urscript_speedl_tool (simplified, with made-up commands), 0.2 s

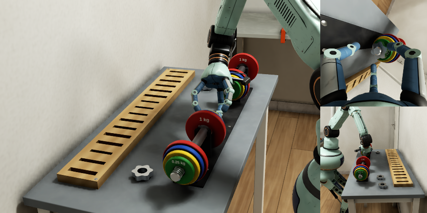R 124 548 1129, -17 65 -74, -36 -74 -57, 72, tips 0 -44 147, 38 22 146, -38 22 146. Base. Camera 635, -3 42 91, 100 6 0

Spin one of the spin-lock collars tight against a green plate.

speedl(in_tool([0.001, -0.001, 0.038, 0.00, 0.00, 0.00]), a=5)
rq_move(125)
set_thumb([0.000, 0.000, 0.000])
set_index([0.000, 0.000, 0.000])
set_middle([0.000, 0.000, 0.000])
set_base([0.000, 0.000, 0.00])
